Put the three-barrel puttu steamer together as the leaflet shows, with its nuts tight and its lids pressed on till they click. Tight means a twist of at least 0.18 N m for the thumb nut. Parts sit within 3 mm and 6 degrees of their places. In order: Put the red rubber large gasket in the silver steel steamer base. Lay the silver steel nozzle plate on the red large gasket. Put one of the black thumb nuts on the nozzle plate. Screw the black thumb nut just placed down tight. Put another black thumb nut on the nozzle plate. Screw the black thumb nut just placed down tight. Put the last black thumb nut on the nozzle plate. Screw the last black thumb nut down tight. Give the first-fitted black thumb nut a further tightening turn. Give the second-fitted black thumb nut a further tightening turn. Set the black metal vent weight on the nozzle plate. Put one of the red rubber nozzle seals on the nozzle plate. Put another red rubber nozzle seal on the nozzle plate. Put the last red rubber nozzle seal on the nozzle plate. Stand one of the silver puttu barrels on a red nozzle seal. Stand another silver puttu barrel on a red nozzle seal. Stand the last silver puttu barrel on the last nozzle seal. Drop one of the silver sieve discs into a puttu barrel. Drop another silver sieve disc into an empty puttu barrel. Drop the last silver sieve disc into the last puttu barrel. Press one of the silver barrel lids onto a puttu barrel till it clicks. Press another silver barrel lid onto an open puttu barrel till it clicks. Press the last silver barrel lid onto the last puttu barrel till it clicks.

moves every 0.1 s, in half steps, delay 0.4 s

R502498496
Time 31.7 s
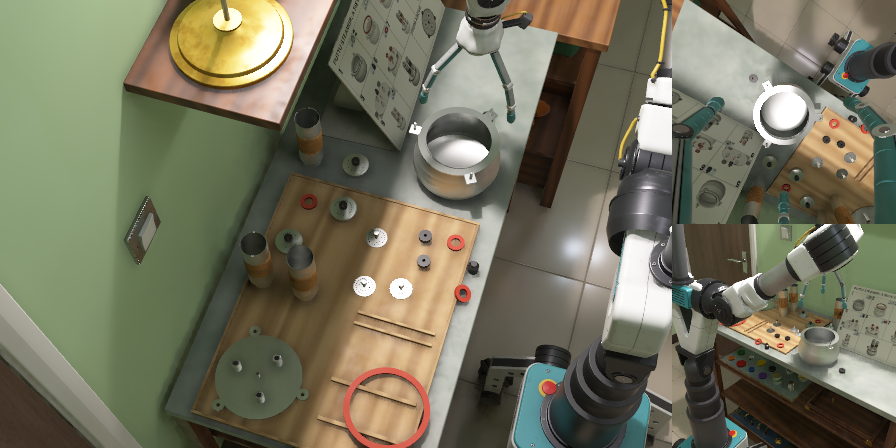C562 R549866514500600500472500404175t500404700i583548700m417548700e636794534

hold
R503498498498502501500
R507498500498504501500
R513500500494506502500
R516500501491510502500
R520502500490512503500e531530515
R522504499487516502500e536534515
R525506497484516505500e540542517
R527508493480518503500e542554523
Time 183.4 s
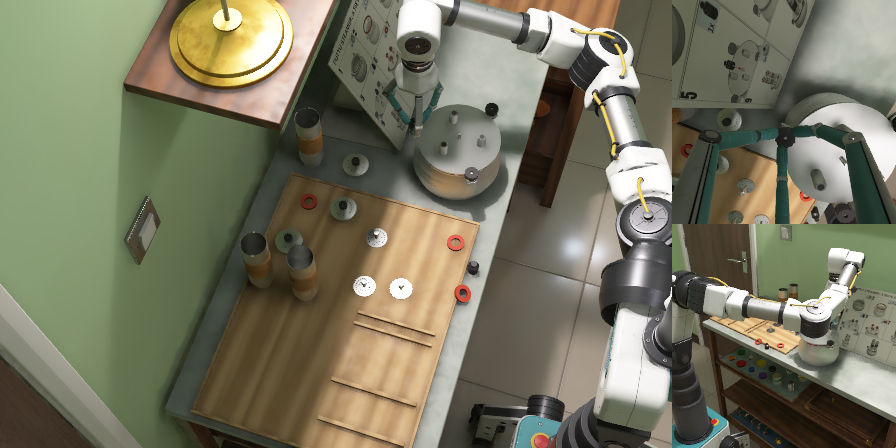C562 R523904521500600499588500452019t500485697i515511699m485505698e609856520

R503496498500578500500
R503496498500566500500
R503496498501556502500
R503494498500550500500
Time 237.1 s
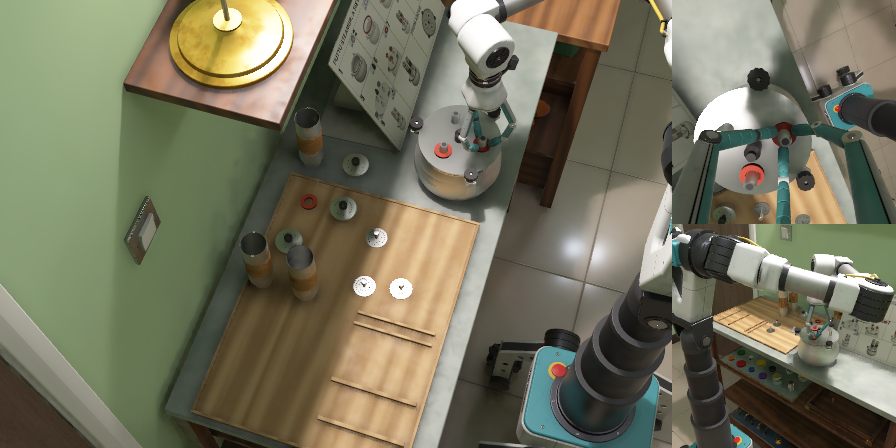C562 R557904509506600495529494404022t500483698i517509699m484508699e627827560

Rt500490502i506505500m493505501
Rt500489502i507506501m491506501
Rt500493501i505503501m495503501
Rt500499500
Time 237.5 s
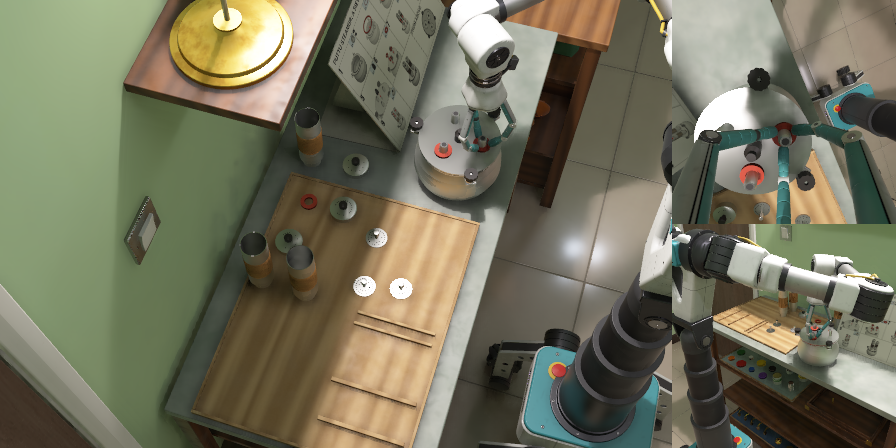C562 R557904509506600495529494404022t500483698i517509699m485508699e627827560

R502496496t500501500
hold
hold
hold
R502496496
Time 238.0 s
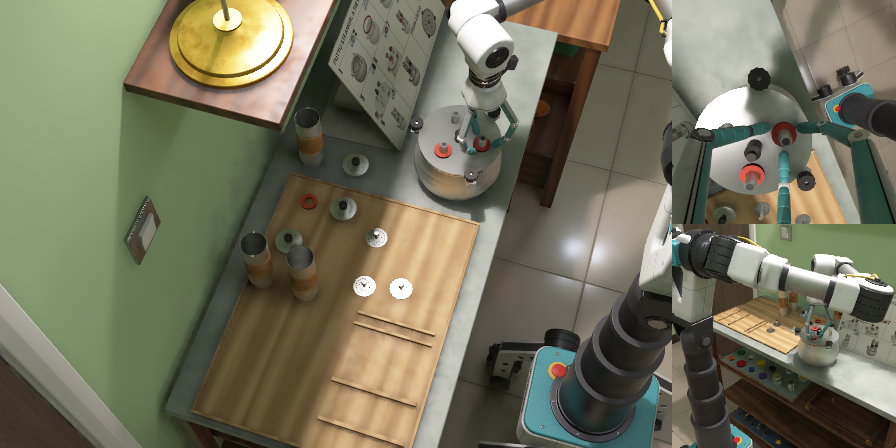C562 R557904509506600495529494404041t500473700i523513699m477513700e627827560

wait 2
R500482497
R500466497
R492444496500504500500
R477432492500510500500t500499500i501501500m499501500
R435438483503518500500e440496492
R392456475503524500500e396508477
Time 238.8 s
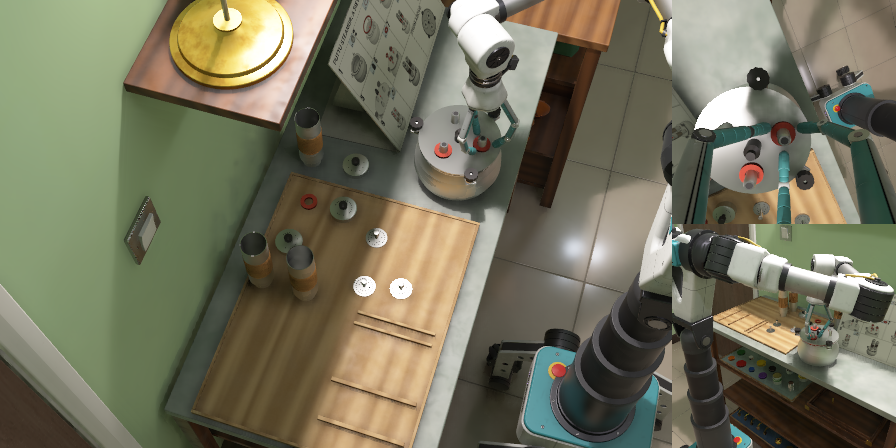C562 R557902509506600495529494404041t500473700i523513699m477513700e627827560

R356484467506528501500
R341504463504530502500
R338520463504532502500
R341528463504532502500
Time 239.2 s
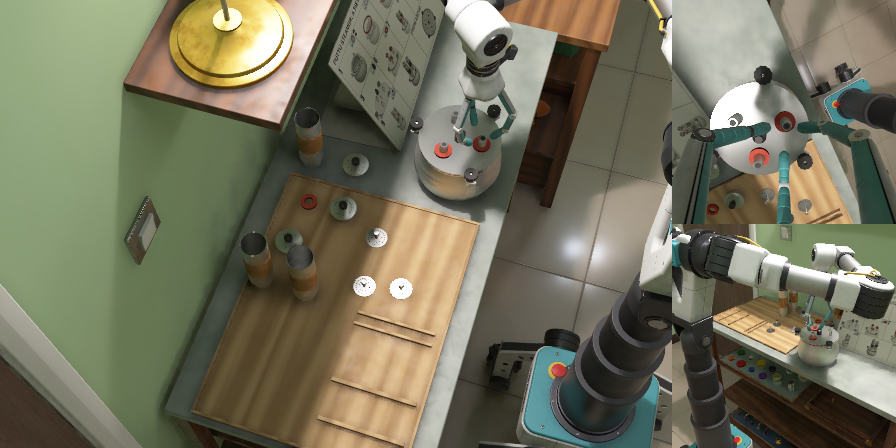C562 R553893508505600495524494403042t500472700i524514700m476514700e623826559

R339534465505534504500
R339536465505532504500
R339538465505532506500
R342544465505532506500
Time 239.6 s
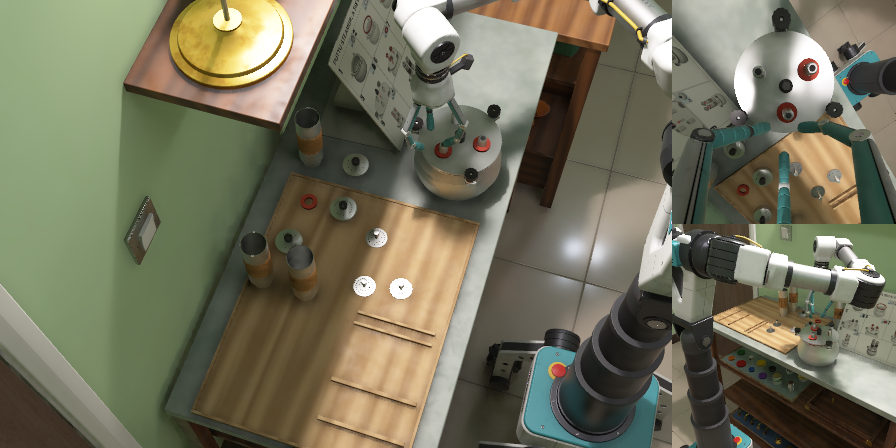C562 R528893503505600496508496400043t500472700i524514700m476514700e599830552

R346554467505532506500
R355570468504532505500
R378588473504532505500
R402600478505530506500
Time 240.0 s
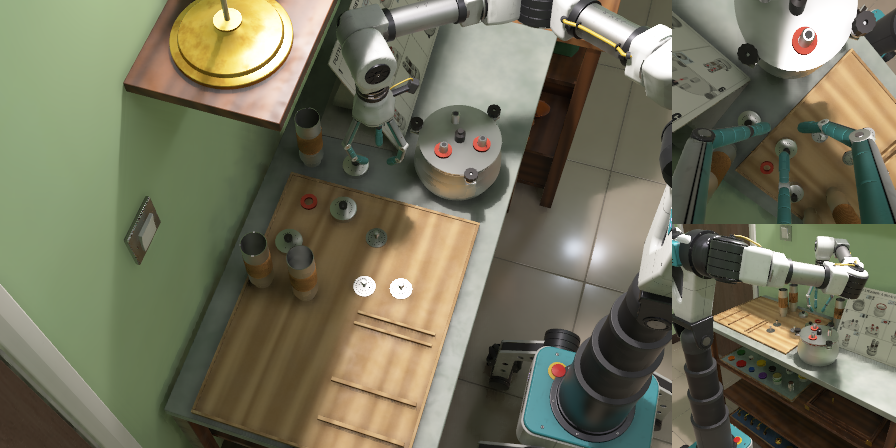C562 R501899498504600497489498401043t500472700i524514700m476514700e578833538

R438592486505524506500
R468574494504516505500
R489550498502510506500
R498530501
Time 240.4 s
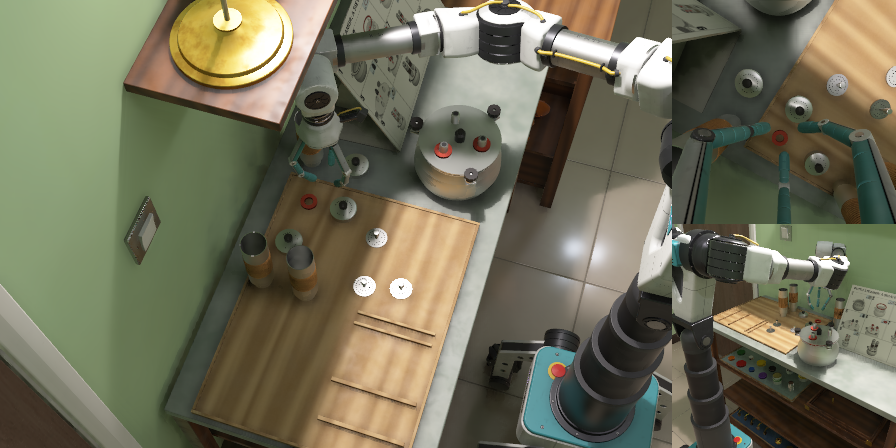C562 R476910493503600498471499404043t500472700i524514700m476514700e560834518

R500514500
hold
hold
hold
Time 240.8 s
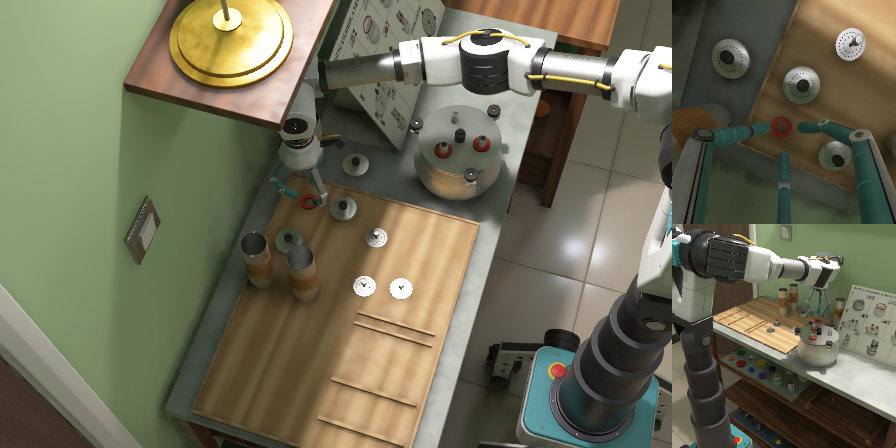C562 R467923491501600499460500408043t500472700i524514700m476514700e555838507

hold
hold
hold
R503498498
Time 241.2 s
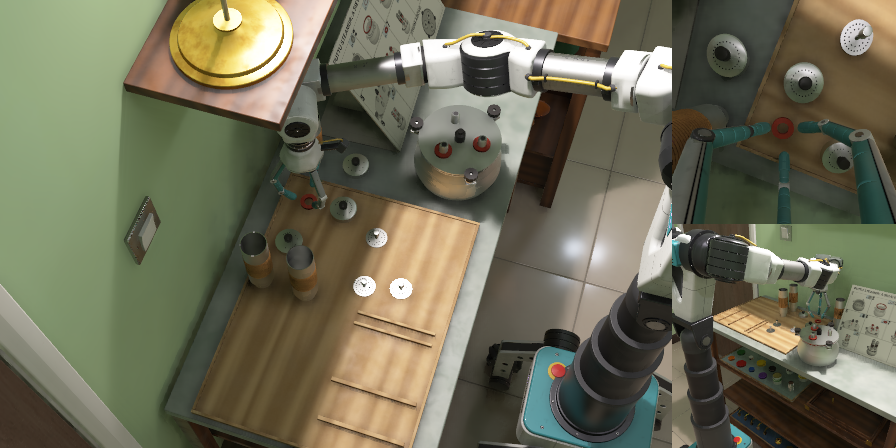C562 R467925492499600500460500409043t500472700i524514700m476514700e555839507

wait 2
R504508499
R504518499502500499500
R504526499
R502528499
R502522499500500500500
R503514500t500504500i498498500m503498500
R503506498t500509500i493496500m507495500
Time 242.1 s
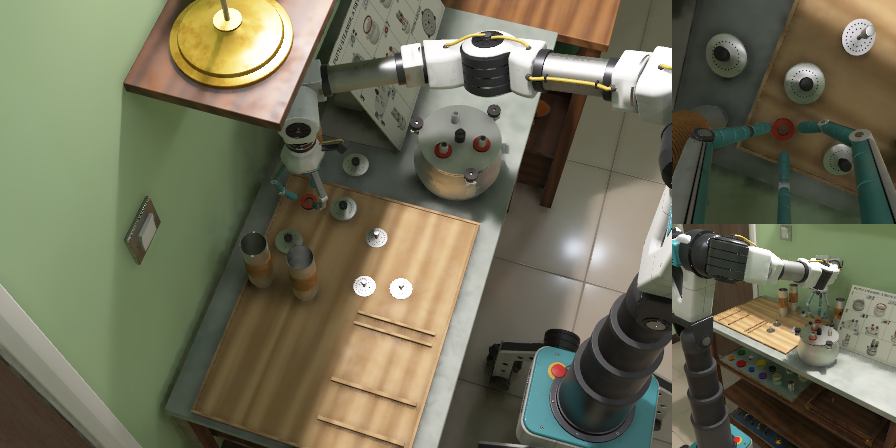C562 R467927492499600500460500409043t500472700i524514700m476514700e555839507

R503502498t500512500i490494500m510494500
Rt500504499i495497499m505497499
R502500499t500506497i492495497m509495496
Rt500506497
